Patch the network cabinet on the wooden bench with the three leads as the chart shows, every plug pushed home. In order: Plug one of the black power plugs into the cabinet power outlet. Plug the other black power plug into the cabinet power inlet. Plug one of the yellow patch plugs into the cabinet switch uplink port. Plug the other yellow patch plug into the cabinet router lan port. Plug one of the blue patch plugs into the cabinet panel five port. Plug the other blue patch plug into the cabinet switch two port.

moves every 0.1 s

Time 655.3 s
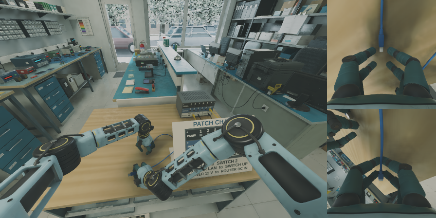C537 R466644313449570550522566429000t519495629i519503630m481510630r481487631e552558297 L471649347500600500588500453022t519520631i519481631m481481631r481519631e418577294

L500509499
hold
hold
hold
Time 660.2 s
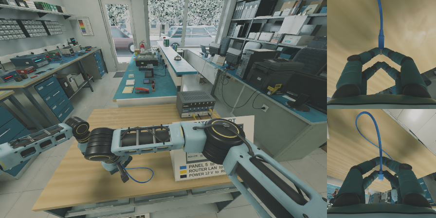C537 R453610308491595529420510441000t519495629i519503630m481510630r481487631e535558294 L403638335496600504438500422001t518508630i519490631m481494630r481504630e378564264

R513497500500518507500 L505495484502524503500
R514496500500518507500 L506494484502524503500
R514498500500518506500 L508494483502523503500
R515499502501518506500 L513490483503523503500
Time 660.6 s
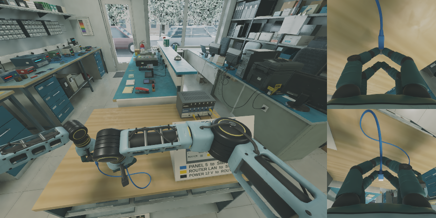C537 R458610308490594531409504459000t519495629i519503630m481510630r481487631e540559296 L405637330494599508419500441001t518508630i519490631m481494630r481504630e376562260

R516502503501518505500 L519488483505523502500
R519506506502518504500 L525485483506523502500
R522510508502518502500 L530483482507523502500
R524514511503519501500e511500502 L532481481508522503500
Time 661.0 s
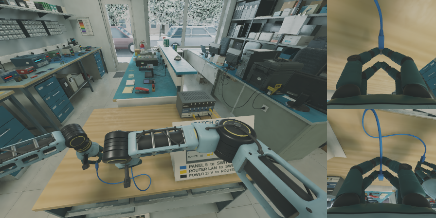C537 R464612311493593535402500479000t519495629i519503630m481510630r481487631e544561296 L413632324494598517406501465001t518508630i519490631m481494630r481504630e373561255

R524516511503519501500e511498502 L533481481508522503500
R524516512503518500500e509502501 L532481482508522502500
R523515511503517500500e510504501 L530483483508521502500t501478488
R518512509503514500500 L525486486506517502500
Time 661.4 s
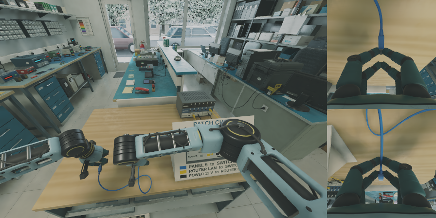C537 R471618315500592539400500499000t519495629i519503630m481510630r481487631e548561297 L423626319497596528401500489001t519508630i519490631m481494630r481504630e372559251

R513509506502510500500 L518490489504512501500
R507504503 L511494494
R504502501 L505497497501503500500
R502500499501501500500
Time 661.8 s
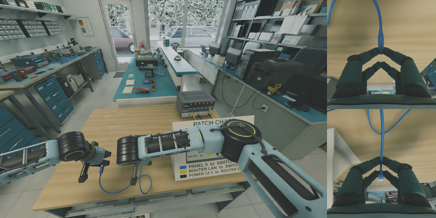C537 R474619317502592540400500506000t519495629i519503630m481510630r481487631e549562297 L426624317498595531400499497001t519508630i519491631m481494630r481504630e372559250

hold
hold
hold
hold
B499500501
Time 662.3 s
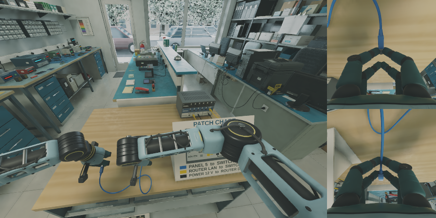C537 R474619316503591541400500506000t519495629i519503630m481510630r481487631e549562297 L426624317498595531400499497001t519508630i519491631m481494630r481504630e372559250

B494497508
B484491522
B473483538
B463477552
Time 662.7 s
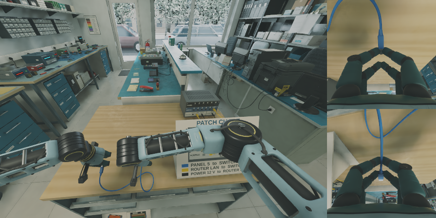C537 R474620315503591540400500506000t519495629i519503630m481510630r481487631e550561295 L427625316499595530400499497001t519508630i519491631m481494630r481504630e372558247

B456472562
B451469570
B448467573
B449467573
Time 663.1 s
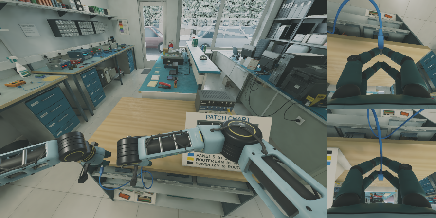C537 R474619316503591541400500506000t519495629i519503630m481510630r481487631e549562297 L427624317498595531400499497001t519508630i519491631m481494630r481504630e372559250

B452469568
B458473560
B466479548
B476485534
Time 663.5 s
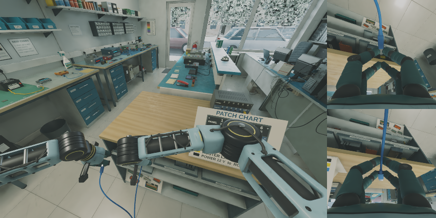C537 R474619317503591541400500506000t519495629i519503630m481510630r481487631e548562299 L426624318498595531400499497001t519508630i519491631m481494630r481504630e371559252

Lt499478487i501536474 B487492518
R500501503 B495496507
B498495503
B496490504
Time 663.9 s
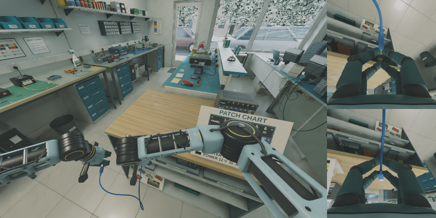C537 R474620317503591541400500506000t519495629i519503630m481510630r481487631e549562297 L426625317499595531400499497001t518508630i519491631m481494630r481504630e372559250

R503499497500500501500 B492484508
B489478511
B486472514
B484467516
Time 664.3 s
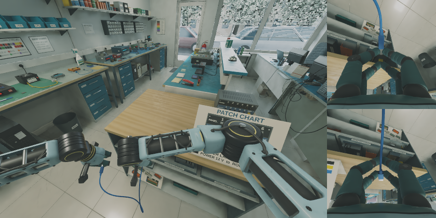C537 R474619316502591541400500506000t519495629i519503630m481510630r481487631e550562297 L427624317498595531400499497001t518508630i519491631m481494630r481504630e372559250

B482462519
B481458521
B478453524
B476449526
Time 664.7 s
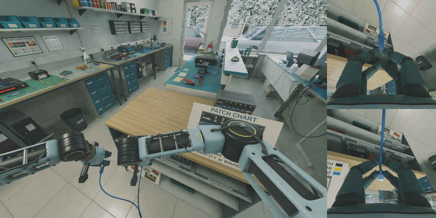C537 R474620316502591541400500506000t519495629i519503630m481510630r481487631e550562297 L427624317499595531400499497001t518508630i519491631m481494630r481504630e372558249

B475445527
B474442529
B472439531
B470436532
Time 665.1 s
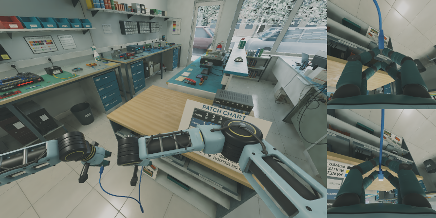C537 R474619316502591541400500506000t519495629i519503630m481510630r481487631e549562297 L427624317498595531400499497001t518508630i519491631m481494630r481504630e372559250

R501499499 B470434532
B469433533
B469432534
B468431535
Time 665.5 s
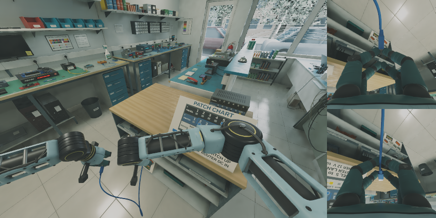C537 R474619317502591541400500506000t519495629i519503630m481510630r481487631e549562297 L426624317498595531400499497001t518508630i519491631m481494630r481504630e372559250

B469430535
B469430535
B469431534
B469433534
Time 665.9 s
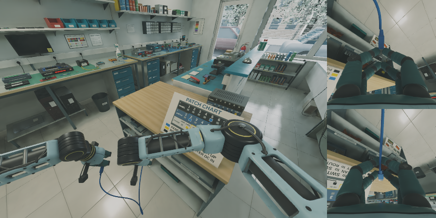C537 R474619317502591541400500506000t519495629i519503630m481510630r481487631e549562297 L426624317498595531400499497001t518508630i519491631m481494630r481504630e372559250

B470435533
B471436532
B472439530
B473442529
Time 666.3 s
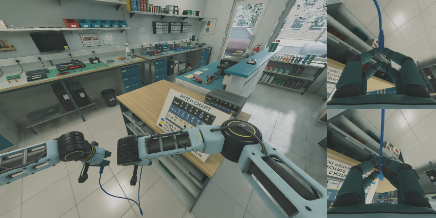C537 R474619317502591541400500506000t519495629i519503630m481510630r481487631e549562297 L426624317498595531400499497001t518508630i519491631m481494630r481504630e372559250

B474445527
B476449526
B478453524
B480458521
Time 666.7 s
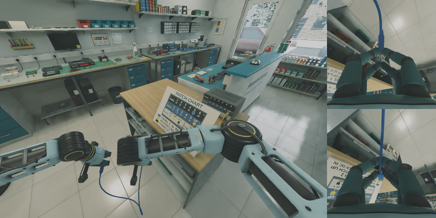C537 R474619317502591541400500506000t519495629i519503630m481510630r481487631e548562298 L426624318498595531400499497001t518508630i519491631m481494630r481504630e371559250

B482462519
B485468517
B487473514
B490478511
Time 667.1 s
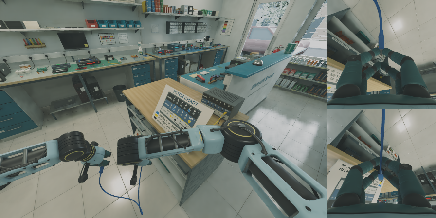C537 R473619317502591541400499506000t519495629i519503630m481510630r481487631e548562297 L426624318498595531400499497001t518508630i519491631m481494630r481504630e371559250

B492483508
B495489506
B497494503
Lt501478488i500536473 B499495504
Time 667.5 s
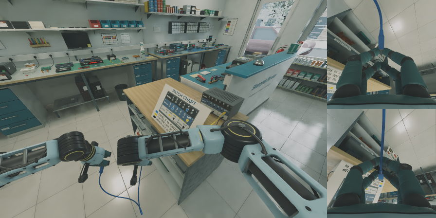C537 R474619317502591541400499506000t519495629i519503630m481510630r481487631e548562297 L426624317498595531400499497001t518508630i519491631m481494630r481504630e371559250

B499488510
B500476519
B500463529
B500453537
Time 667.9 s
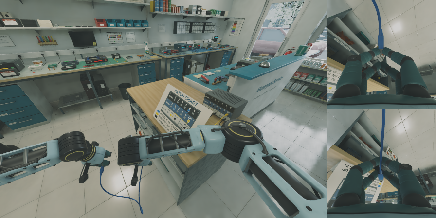C537 R475619316503591541400500506000t519495629i519503630m481510630r481487631e552562297 L428625317499595531400500497001t519508630i519491630m481494630r481504630e374559250

B499445544
B500439549
B500434553
B500432554
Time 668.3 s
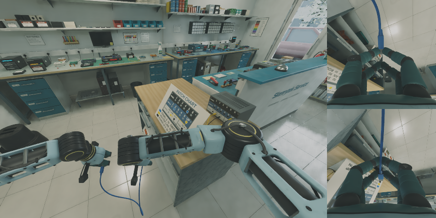C537 R474619317502591541400500506000t519495629i519503630m481510630r481487631e550562298 L427624317498595531400499497001t519508630i519491630m481494630r481504630e372559250

B500433554
B501435552
B501439549
B500446544
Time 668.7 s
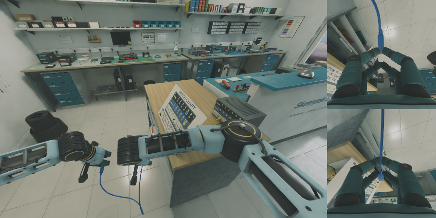C537 R474619317502591541400500506000t519495629i519503630m481510630r481487631e548562298 L426624318498595531400499497001t519508630i519491630m481494630r481504630e371559250

B500455537
B499465528
B499476519
B500488509
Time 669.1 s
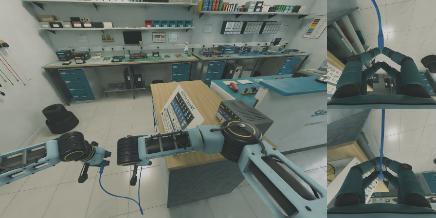C537 R473619317502591541400499506000t519495629i519503630m481510630r481487631e548562297 L426624317498595531400499497001t519508630i519491630m481494630r481504630e370559250

hold
hold
hold
hold
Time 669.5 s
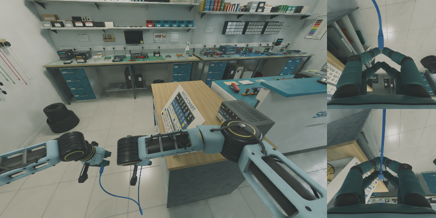C537 R474620316502591541400500506000t519495629i519503630m481510630r481487631e549562297 L426625317499595531400499497001t519508630i519491630m481494630r481504630e372558249

Li501537473
Lt499479489i501537473
Li501537473
Lt499478488i501536473
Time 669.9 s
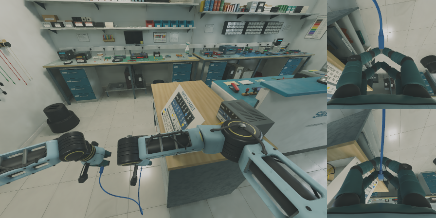C537 R474619317502591541400500506000t519495629i519503630m481510630r481487631e549562297 L426624317498595531400499497001t518508631i519491630m481494630r481504630e371559250

Li501536473
Li501536473
hold
hold
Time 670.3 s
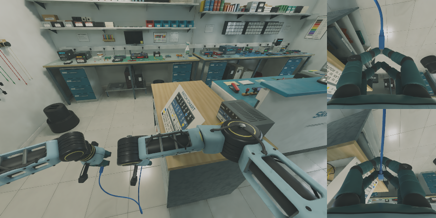C537 R474619316502591541400500506000t519495629i519503630m481510630r481487631e549562297 L426624317498595531400499497001t518508631i519491630m481494630r481504630e372559250

hold
hold
hold
R508498498 L508498497
